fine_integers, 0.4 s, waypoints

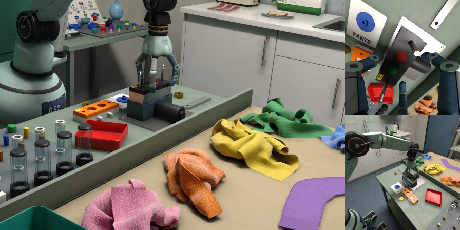R 534 -165 108, 0 -1 -100, 98 -19 0, 93, tips 0 -55 147, 47 27 146, -46 28 147. Base. Camera 1171 -1480 570, -37 86 -36, 91 42 6
53429,-16459,10780,24166,20024,-102,9273,0,-5480,14671,4697,2717,14638,-4639,2768,14650,0,0,0

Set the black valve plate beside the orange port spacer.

53433,-16503,10061,24147,20015,-18,6363,0,-4307,14684,3561,2037,14643,-3541,2016,14655,-7,-1,-1
